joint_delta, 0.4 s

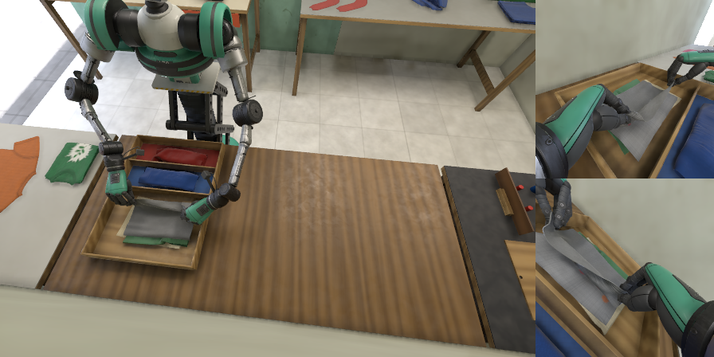R joints 39 38 -56 96 14 -41 45, 576 -99 68, 31 11 -95, 90 29 33, 0, tips 16 44 124, 23 52 126, 6 47 126, -13 47 122, -28 49 109. L joints 43 25 -31 52 99 -59 -34, 588 125 68, -18 -66 -73, -87 46 -20, 0, tips 13 -44 125, 21 -53 126, 9 -53 128, -12 -47 122, -27 -49 110. Torso joints 317. Base. Camera 890 482 962, -48 -5 -88, -11 99 1

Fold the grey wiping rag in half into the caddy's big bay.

R481500502504478506511500t503531483i496480491m499490495r500500500l501501500 L504500493494496480475500t506463482i498521490m496515492r500500500 B500500500
